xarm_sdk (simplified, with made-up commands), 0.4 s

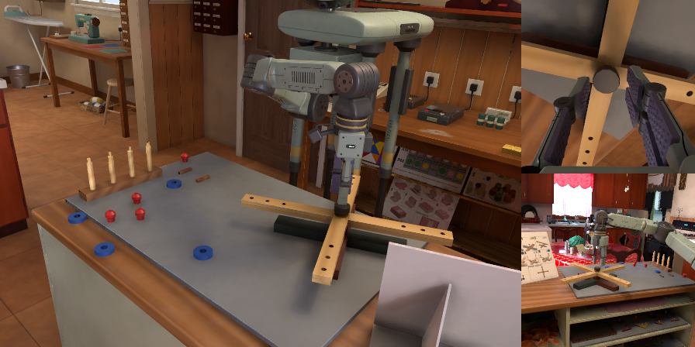R 621 438 138, 0 0 -100, -76 -65 0, 42. Base. Camera 1354 914 556, -64 -65 -41, -72 69 4
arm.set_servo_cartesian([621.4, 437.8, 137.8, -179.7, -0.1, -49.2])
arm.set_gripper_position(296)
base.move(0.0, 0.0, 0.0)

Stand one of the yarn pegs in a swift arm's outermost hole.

arm.set_servo_cartesian([645.8, 371.7, 160.3, -179.8, -0.1, -49.2])
arm.set_gripper_position(227)
base.move(0.0, -0.1, 0.0)
